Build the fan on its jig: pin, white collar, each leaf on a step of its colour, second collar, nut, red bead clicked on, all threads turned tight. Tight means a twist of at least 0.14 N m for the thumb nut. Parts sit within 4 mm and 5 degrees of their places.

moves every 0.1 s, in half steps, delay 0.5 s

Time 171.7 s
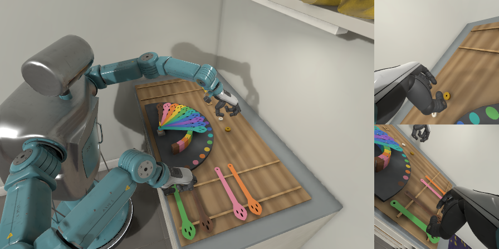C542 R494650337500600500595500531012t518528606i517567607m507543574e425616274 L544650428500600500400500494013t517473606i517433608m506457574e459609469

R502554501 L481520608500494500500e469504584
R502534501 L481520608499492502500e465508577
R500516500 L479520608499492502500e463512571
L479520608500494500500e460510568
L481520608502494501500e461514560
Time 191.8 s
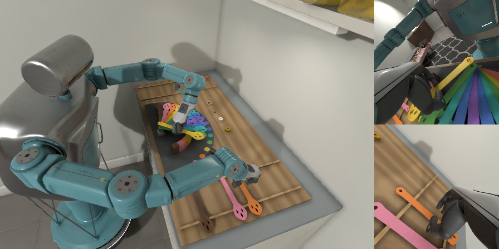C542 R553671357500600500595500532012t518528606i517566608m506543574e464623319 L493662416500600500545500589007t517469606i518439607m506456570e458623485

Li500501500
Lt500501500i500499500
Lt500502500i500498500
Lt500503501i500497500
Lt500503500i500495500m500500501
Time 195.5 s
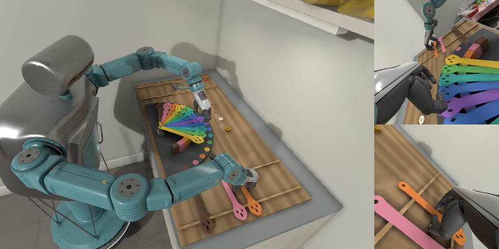C542 R553677356500600500595500532006t518531606i518561608m507544570e464626319 L518659435500600500434500575017t518475606i517431608m506457574e450614501

L530502523500462500500
L530502523500462500500
L528500522500462500500e507484481
L528500522500462500500
L529500520501462498500
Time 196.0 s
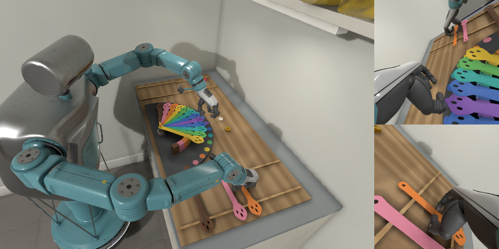C542 R553677356500600500595500532006t518531606i518561608m507544570e464626319 L526659441500600500412500547017t518475606i517431608m506457574e450611500

L528502522501460498500
L528504522500460500500
L530512523500462500500
L528524522500464500500
L525538519503466499500
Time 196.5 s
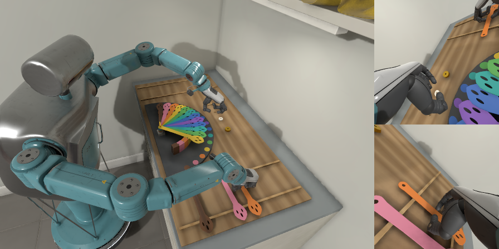C542 R553677356500600500595500532006t518531606i518561608m507544570e464626319 L533659447500600500401500517017t518475606i517431608m506457574e451609496

L522548515503472499500
L515540510500480500500
L510528508500488500500e506508485
L505514504500494500500
hold
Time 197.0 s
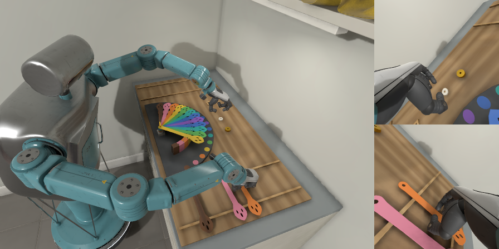C542 R553677356500600500595500532006t518531606i518561608m507544570e464626319 L541663452500600499402500482017t518475606i517431608m506457574e454610489

hold
hold
R500490500
R499476502
R496454505500498500500
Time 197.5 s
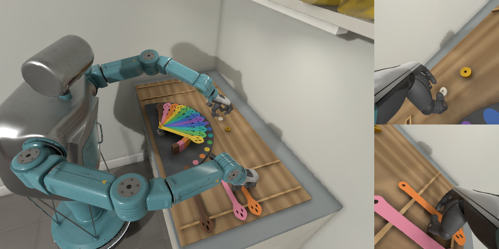C542 R553677356500600500595500532006t518531606i518561608m507544570e464626319 L544671455500600500405500468017t518475606i517431608m506457574e457613484

R487438510500496500500i501497498e498464493
R470432527500492500500e492458482
R450436545500486500500e490458477
R437444555499482502500
R431452561500480500500
R425464563502480501500
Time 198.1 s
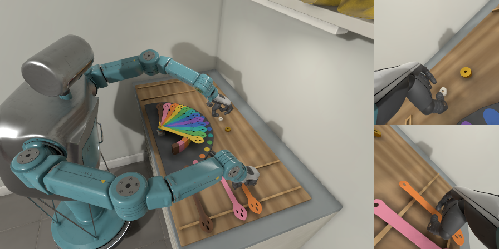C542 R553672357500600500595500532006t518531606i518561608m507544570e464624319 L544671455500600500405500469017t518475606i517431608m506457574e457613484

R424472567501480503500
R422482566499478502500
R423490570500478500500
R421498568502478501500e500488504
R421502568501478503500
